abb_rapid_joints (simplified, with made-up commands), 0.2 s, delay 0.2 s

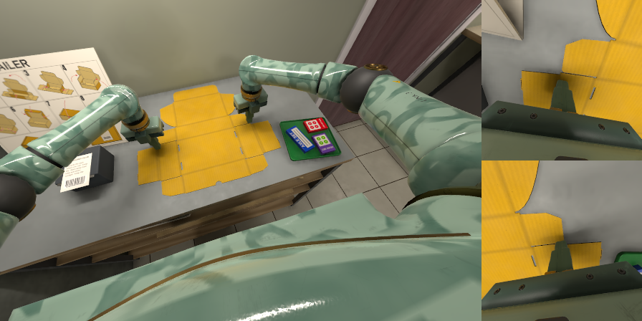R joints 77 27 -86 68 101 -93 64, 572 -189 27, 1 0 -100, 10 -100 0, 0. L joints 68 26 -71 73 95 -104 71, 553 174 26, 0 0 -100, -8 -100 0, 0. Torso joints 309. Base. Camera 138 -19 546, 45 -14 -88, -30 -96 0
T_ROB_R: MoveAbsJ [76.9,26.6,-85.9,67.7,101.5,-92.5,64.3], v10, fine, tool0;
T_ROB_R: g_MoveTo 0.0;
T_ROB_L: MoveAbsJ [67.6,25.9,-71.0,73.0,95.5,-104.0,71.4], v10, fine, tool0;
T_ROB_L: g_MoveTo 0.0;
Set_torso [309.2];
Set_base [0.0,0.0,0.0];

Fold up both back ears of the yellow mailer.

T_ROB_R: MoveAbsJ [75.4,24.1,-84.0,56.9,100.3,-89.9,54.8], v300, fine, tool0;
T_ROB_R: g_MoveTo 0.3;
T_ROB_L: MoveAbsJ [68.5,21.1,-68.7,56.7,92.5,-99.2,57.9], v400, fine, tool0;
